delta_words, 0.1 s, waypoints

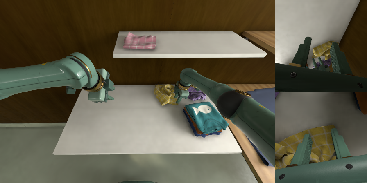R 271 596 466, -5 100 0, 0 0 -100, 37. L -114 357 312, 20 89 41, 0 -42 91, 37. Base. Head 0 48. Camera 1383, 0 74 67, 100 0 0

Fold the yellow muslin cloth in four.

R down 10 away 2 tipright 1 L down 1 B500500500 E499500
